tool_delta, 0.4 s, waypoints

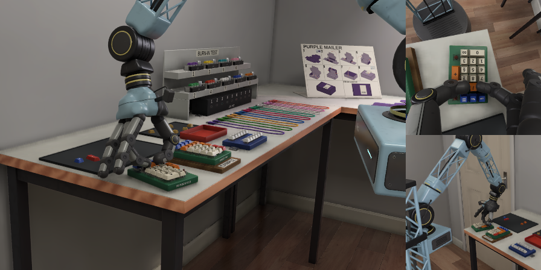R -99 313 969, 22 92 -31, -71 -6 -70, 10, tips 0 -18 157, 30 110 168, 0 15 161, -30 110 168. Camera 340, 1 24 97, 100 -4 0

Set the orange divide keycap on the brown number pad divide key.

R503501493500500500490t500501500i500499500m500495497r500499500
